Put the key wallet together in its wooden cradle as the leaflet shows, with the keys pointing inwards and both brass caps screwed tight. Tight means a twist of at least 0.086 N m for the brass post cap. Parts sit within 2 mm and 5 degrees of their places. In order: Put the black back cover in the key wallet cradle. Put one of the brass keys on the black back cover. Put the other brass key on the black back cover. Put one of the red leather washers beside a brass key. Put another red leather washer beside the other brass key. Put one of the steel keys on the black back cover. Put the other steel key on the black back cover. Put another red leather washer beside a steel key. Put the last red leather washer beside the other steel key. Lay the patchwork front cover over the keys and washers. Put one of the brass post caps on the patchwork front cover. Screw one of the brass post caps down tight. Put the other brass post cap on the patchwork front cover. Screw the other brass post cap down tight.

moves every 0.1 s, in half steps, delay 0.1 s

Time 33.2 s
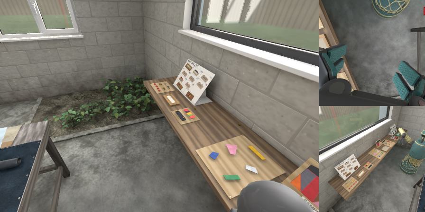C535 R541613267500600500401500516112e627572186

hold
R500496500
R500488500e500488500
R497478499e500476500
R497466499e500466500
R499458498e500462500
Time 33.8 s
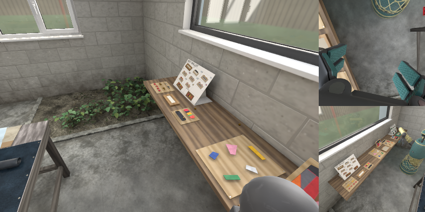C535 R541608267500600500401500516112e627567186

R500450500e499458498
R500452500e497458499
R497458499e498460501
R498460501e500460500
R500462500e500460500
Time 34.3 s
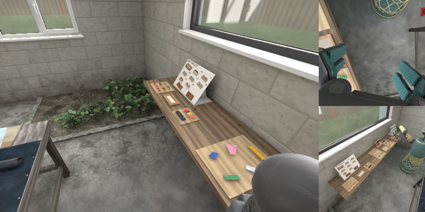C535 R541596267500600499401500516112e627556186

R499462498e500460500
R499460498e500460500
R498460501e500460500
R498460501e500460500
R500462500e501462502
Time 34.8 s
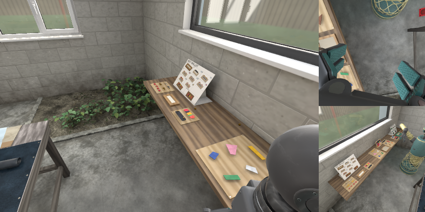C535 R541585267500600500401500516112e627545186

R500460500e501460502
R500458500e500458500
R497458499e500458500
R497460499e500458500
R500458500e500458500
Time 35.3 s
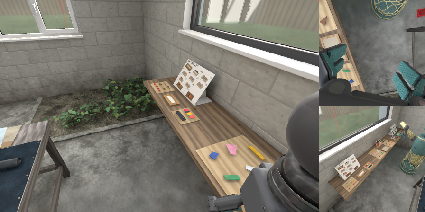C535 R541574267500600500401500516112e627536186

R500458500e500458500
R499460498e500460500
R497466499e501462502
R498476501e503468501
R500488500e503482501
